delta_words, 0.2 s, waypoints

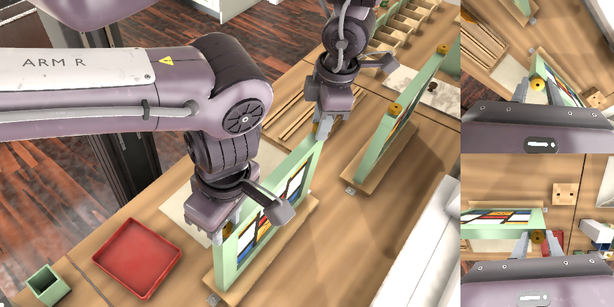R -7 486 250, 0 100 0, -58 0 -81, 34. L 178 487 467, 0 100 0, -1 0 -100, 34. Base. Camera 766, 0 77 63, 100 0 0

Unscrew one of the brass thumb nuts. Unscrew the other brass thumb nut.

R left 1 tipaway 0 close 34 L right 0 tipaway 0 close 34 B500500500
